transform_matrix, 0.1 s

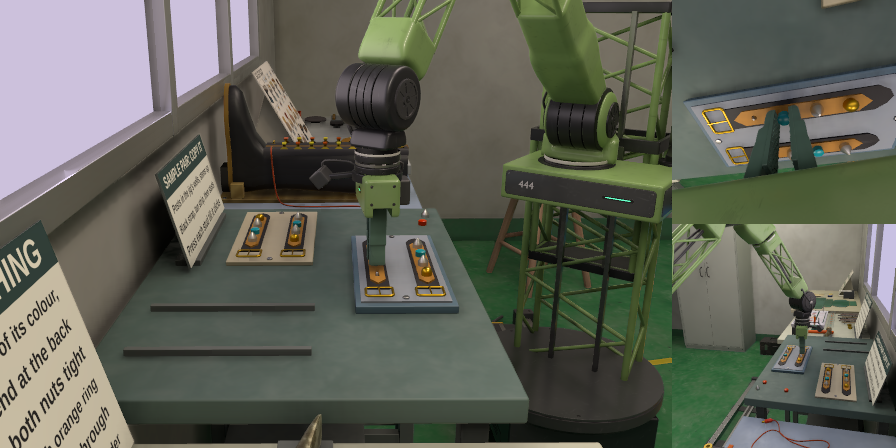R 882 8 822, 0 0 -100, -72 -69 0, 14. Base. Camera 1649 549 1181, -74 -60 -30, -62 78 0
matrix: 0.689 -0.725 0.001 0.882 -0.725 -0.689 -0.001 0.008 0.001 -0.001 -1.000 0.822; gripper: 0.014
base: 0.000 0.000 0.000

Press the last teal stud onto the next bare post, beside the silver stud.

matrix: 0.689 -0.725 0.001 0.882 -0.725 -0.689 -0.001 0.008 0.001 -0.001 -1.000 0.820; gripper: 0.000
